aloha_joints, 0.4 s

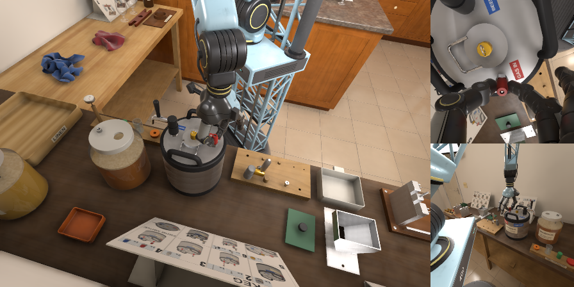R joints -5 33 54 117 -36 48 -120, 432 420 244, -1 1 -100, -94 -35 1, 14, tips 0 -20 176, 30 94 176, 0 17 178, -30 94 176. Torso joints 559. Base. Camera 665 782 763, -34 -51 -79, -88 47 7
[-0.088, 0.581, 0.951, 2.046, -0.630, 0.837, -2.095, 0.09, 0.000, -0.020, 0.176, 0.030, 0.094, 0.176, 0.000, 0.017, 0.178, -0.030, 0.094, 0.176, 0.559, 0.000, 0.000, 0.000]

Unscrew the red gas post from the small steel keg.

[-0.096, 0.579, 0.944, 2.043, -0.626, 0.839, -2.082, 0.11, 0.000, -0.022, 0.176, 0.030, 0.096, 0.176, 0.000, 0.019, 0.178, -0.030, 0.096, 0.176, 0.559, 0.000, 0.000, 0.000]
